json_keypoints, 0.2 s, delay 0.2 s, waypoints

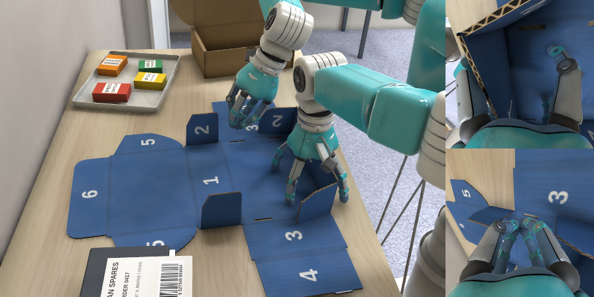R 494 -187 52, 41 -4 -91, -60 75 -30, 0, tips 0 -7 124, 7 0 124, 0 6 124, -8 0 124. L 401 -23 17, -3 1 -100, 79 61 -1, 119, tips 0 61 125, 71 0 123, 0 -70 123, -71 0 123. Base. Camera 698 552 573, -18 -77 -61, -97 23 0
{"right": {"points": [444.5, -182.1, 161.6, 499.9, -194.1, 55.4, 488.0, -179.2, 49.4], "thumb": [0.0, -6.6, 123.8], "index": [7.1, 0.0, 124.4], "middle": [0.0, 6.5, 124.5], "ring": [-7.5, 0.0, 124.3]}, "left": {"points": [404.4, -24.1, 136.9, 455.9, 19.5, 15.9, 346.6, -65.5, 18.0], "thumb": [0.0, 61.5, 125.3], "index": [70.8, 0.0, 123.1], "middle": [0.0, -70.5, 122.8], "ring": [-70.7, 0.0, 123.0]}, "base": [0.0, 0.0, 0.000]}

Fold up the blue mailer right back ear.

{"right": {"points": [477.4, -187.9, 169.9, 517.0, -210.5, 55.7, 482.6, -170.7, 48.3], "thumb": [0.0, -23.8, 123.0], "index": [24.3, 0.0, 123.1], "middle": [0.0, 24.4, 123.1], "ring": [-24.5, 0.0, 122.7]}, "left": {"points": [413.3, -17.6, 123.0, 457.9, 26.2, -2.8, 345.5, -66.2, 10.0], "thumb": [0.0, 76.3, 121.7], "index": [73.7, 0.0, 123.1], "middle": [0.0, -73.4, 122.8], "ring": [-74.1, 0.0, 123.1]}, "base": [0.0, 0.0, 0.001]}
